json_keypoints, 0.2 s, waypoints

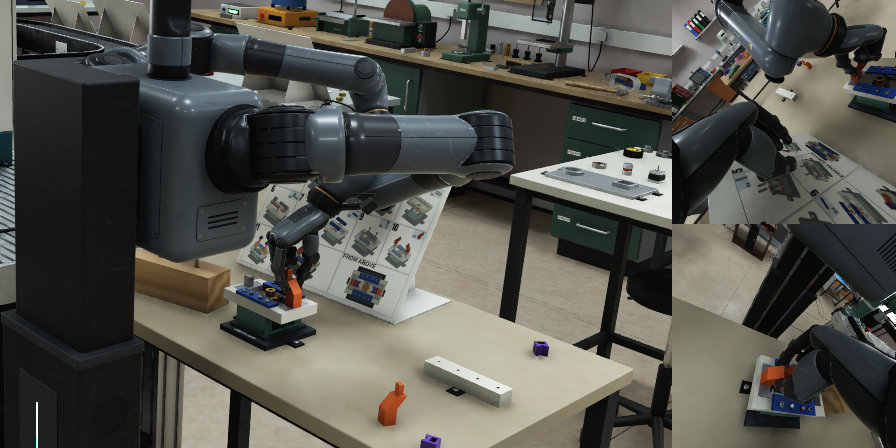R 293 -46 109, -1 -2 -100, -95 32 1, 3, tips 14 33 123, 25 61 124, 6 45 63, -14 42 56. L 559 5 209, 0 0 -100, 34 94 0, 19, tips 17 -29 123, 25 -64 125, 6 -64 125, -13 -41 67. Base. Camera -892 -1222 734, 71 64 -29, 69 -72 8
{"right": {"points": [294.8, -43.8, 228.9, 304.0, -49.4, 108.8, 282.0, -42.1, 109.0], "thumb": [14.5, 33.4, 122.7], "index": [24.8, 61.5, 123.7], "middle": [5.6, 44.7, 63.1], "ring": [-13.5, 42.4, 56.4]}, "left": {"points": [558.5, 5.4, 328.5, 565.3, 23.3, 208.5, 552.0, -12.9, 208.5], "thumb": [16.9, -29.2, 123.3], "index": [25.1, -64.0, 124.7], "middle": [5.6, -64.4, 124.9], "ring": [-13.1, -40.5, 66.5]}, "base": [0.0, 0.0, 0.000]}

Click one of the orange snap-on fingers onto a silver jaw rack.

{"right": {"points": [295.3, -44.7, 225.9, 303.2, -49.8, 105.8, 284.2, -43.5, 106.0], "thumb": [19.5, 57.1, 114.0], "index": [22.9, 39.7, 114.8], "middle": [5.6, 44.8, 63.1], "ring": [-13.3, 41.6, 56.8]}, "left": {"points": [559.8, 5.6, 328.3, 566.6, 23.7, 208.3, 553.2, -12.9, 208.3], "thumb": [17.0, -28.8, 123.1], "index": [24.7, -64.6, 124.7], "middle": [5.6, -64.3, 125.0], "ring": [-13.3, -40.7, 66.6]}}
